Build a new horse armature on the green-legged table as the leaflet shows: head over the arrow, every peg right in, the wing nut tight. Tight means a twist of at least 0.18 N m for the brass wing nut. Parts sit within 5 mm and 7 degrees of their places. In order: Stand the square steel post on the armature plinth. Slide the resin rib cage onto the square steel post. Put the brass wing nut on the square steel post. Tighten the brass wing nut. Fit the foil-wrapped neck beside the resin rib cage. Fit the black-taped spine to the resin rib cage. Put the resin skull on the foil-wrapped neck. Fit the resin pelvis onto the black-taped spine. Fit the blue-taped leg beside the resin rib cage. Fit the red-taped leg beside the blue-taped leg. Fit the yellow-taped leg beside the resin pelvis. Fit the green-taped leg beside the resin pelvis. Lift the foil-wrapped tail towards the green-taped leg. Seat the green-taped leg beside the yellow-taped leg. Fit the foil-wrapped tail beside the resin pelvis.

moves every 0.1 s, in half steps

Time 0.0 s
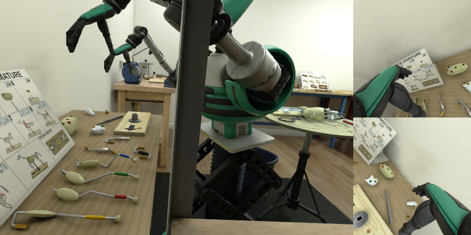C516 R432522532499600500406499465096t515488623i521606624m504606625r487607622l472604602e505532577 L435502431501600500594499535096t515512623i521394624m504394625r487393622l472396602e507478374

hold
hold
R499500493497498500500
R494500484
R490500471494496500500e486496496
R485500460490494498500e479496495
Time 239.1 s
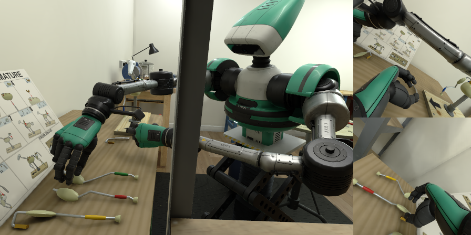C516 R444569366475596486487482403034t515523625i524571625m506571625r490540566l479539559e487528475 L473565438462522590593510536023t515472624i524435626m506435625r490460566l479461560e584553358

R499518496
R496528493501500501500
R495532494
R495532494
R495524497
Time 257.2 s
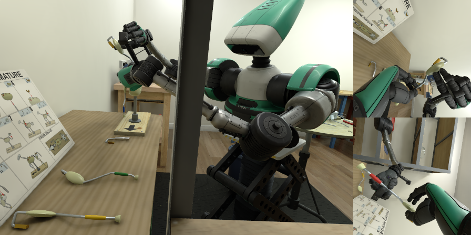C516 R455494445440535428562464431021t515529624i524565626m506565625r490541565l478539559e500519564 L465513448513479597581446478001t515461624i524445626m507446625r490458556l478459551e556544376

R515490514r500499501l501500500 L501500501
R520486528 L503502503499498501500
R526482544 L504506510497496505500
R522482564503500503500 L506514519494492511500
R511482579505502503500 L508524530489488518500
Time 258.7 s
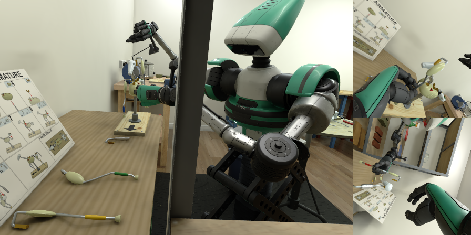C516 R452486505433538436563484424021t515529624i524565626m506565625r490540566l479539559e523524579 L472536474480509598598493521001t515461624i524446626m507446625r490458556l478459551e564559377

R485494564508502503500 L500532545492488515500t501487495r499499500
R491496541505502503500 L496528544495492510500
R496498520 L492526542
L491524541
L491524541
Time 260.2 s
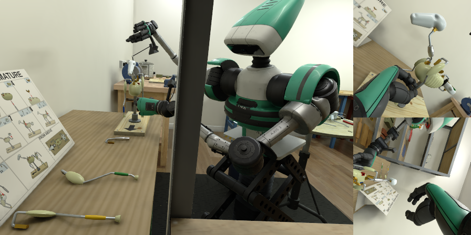C516 R450485515431538439562488423021t515529624i524565626m506565625r490540566l479539559e523524579 L466554504474512596596502526001t515462624i524446626m507446625r490457556l478459551e557569403

hold
hold
hold
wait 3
R500498497 Lt500487496m499506498
hold
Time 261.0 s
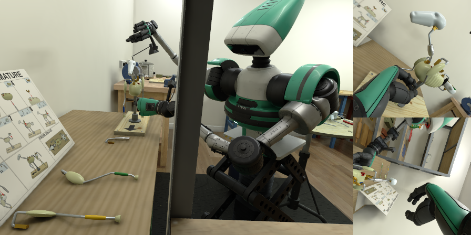C516 R450485515431539438562488423021t515529624i524565626m506565625r490540566l479539559e522524579 L466554504474512596596502526001t515462624i523446626m507446626r490457556l478459551e557569403

hold
hold
L500500500499504501500
L500502500496506501500e487474482
L499504499496508501500
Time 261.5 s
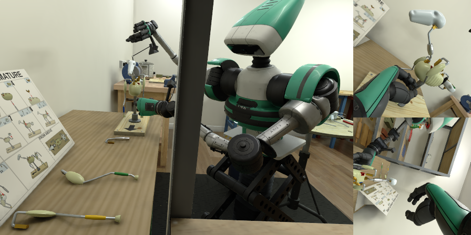C516 R450485515431538438562488423021t515529624i524565626m506565625r490540566l479539559e522524579 L466555504476513596597503524001t514462624i523446626m506446626r490457556l478459551e556567401

L499504499497508500500e483466478
L499502499497506500500
hold
hold
hold
L500498500499500499500
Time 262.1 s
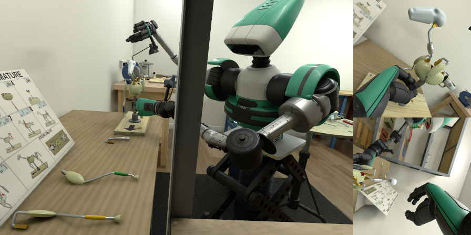C516 R450485515431539439562488423021t515529624i524565626m506565625r490540566l479539559e522524579 L466555504479515597598503520001t514462624i523446626m506446626r490457556l478459551e553562398

L500498500496502496500e489478488
L501498499496502496500e485466484
L500500497496502496500
L500498500497502497500
R501500501
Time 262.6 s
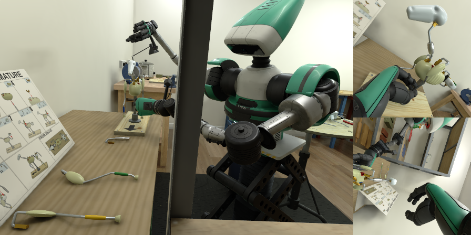C516 R450485515431538438562488423021t515529624i524565626m506565625r490540566l479539559e522524579 L466555504481518596598500519001t514462624i523446626m506446626r490457556l478459551e551556396

L501498501
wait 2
L501500499
hold
L500504500503502500500
L500508500
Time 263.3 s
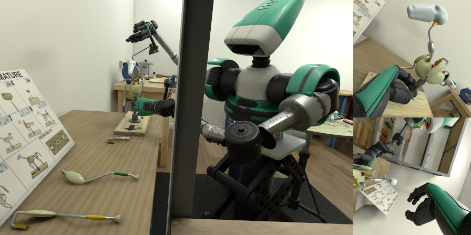C516 R450485515431538439562488423021t515529624i524565626m506565625r490540566l479539559e522524579 L466556504482517597598500518001t514462624i523446626m506446626r490457556l478459551e551556395

L500510500t502487495
L500508500
L500506500
hold
hold
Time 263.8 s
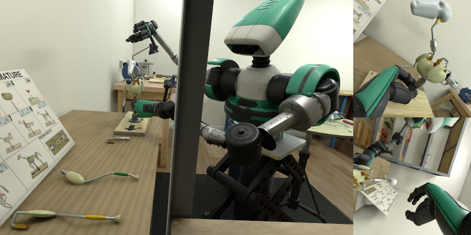C516 R450485515431539439562488423021t515529624i524565626m506565625r490540566l479539559e522524579 L466558504482517597598500518001t515462624i523446626m506446626r490457556l478459551e551557396

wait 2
L501500499
L501504499
L500508500
L500510500
L501510501
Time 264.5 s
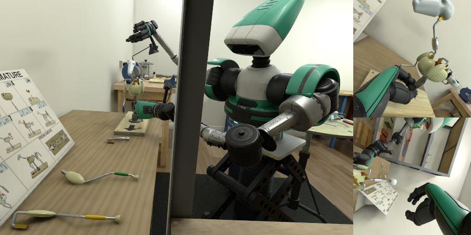C516 R450485515431539439562488423021t515529624i524565626m506565625r490540566l479539559e522524579 L466559504482517597598500518001t515462624i523446626m506446626r490457556l478459551e552558396

L501510501500498500500
L501508501
L500506500
hold
L501500499t502487496m499507496
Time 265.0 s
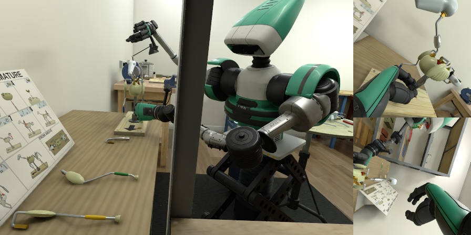C516 R450485515431539438562488423021t515529624i524565626m506565625r490540566l479539559e522524579 L466561504482517597598500519001t515462624i523446626m506446626r490457556l478459551e553560397

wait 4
Lt501492497i499504498m500504498
Lt500499500i500501500m500501500
Lt500501500i500499500m500499500
Lt500501500i500498500m500498500
Lt500502500i500498500m500498500
Lt500502500i500497500m500497500
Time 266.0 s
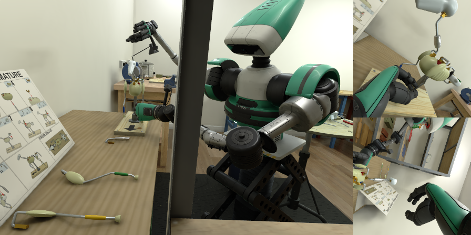C516 R450485515431539439562488423021t515529624i524565626m506565625r490540566l479539559e522524579 L466561504481517597598500519006t515464625i524444626m506444626r490457556l478459551e553560397

Lt500507500i500493500m500493500r500501502l500501501
Lt500507500i500492500m500492500r500502504l501503503
Li500493500r500502507l501502505
Ll500501503
Ll500500502
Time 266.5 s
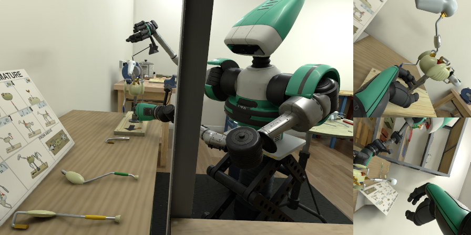C516 R450485515431539439562488423021t515529624i524565626m506565625r490540566l479539559e522524579 L466561504481517597598500519021t515471625i524435626m506435626r490459562l479461555e553560397

Lr500500502l500500502
Lr500500502
hold
Lr500500502l501500502
hold
Lr500501501
Ll500500501
hold
L500498494
L504496486
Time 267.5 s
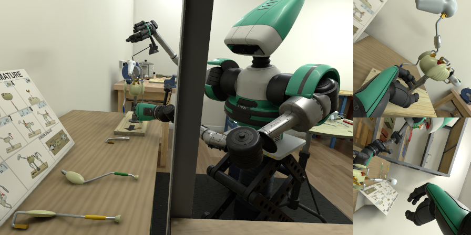C516 R450485515431538438562488423021t515529624i524565626m506565625r490540566l479539559e522524579 L466561503481517597598500519022t515472625i524435626m506435626r490460566l478461559e553560397

L506494473
L509492459
L510490448e513482451
L511492447497498500500e514480450
L511494458
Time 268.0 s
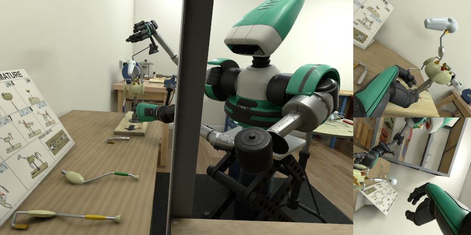C516 R450485515431538438562488423021t515529624i524565626m506565625r490540566l479539559e522524579 L469559492480518596598500520022t515472625i524435626m506435626r490460566l478461559e556558387

L509498474
hold
L502500496
hold
hold
hold
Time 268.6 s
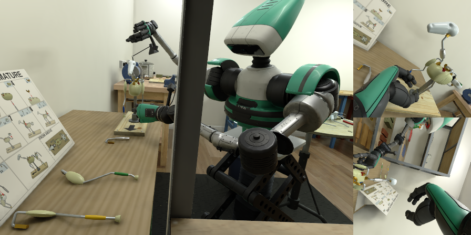C516 R450485515431539439562488423021t515529624i524565626m506565625r490540566l479539559e522524579 L469559490481518596598500520022t515472625i524435626m506435626r490460566l478461559e557557384

B503501501
B511503500
B520506499
B528509499
L495502494 B533512500
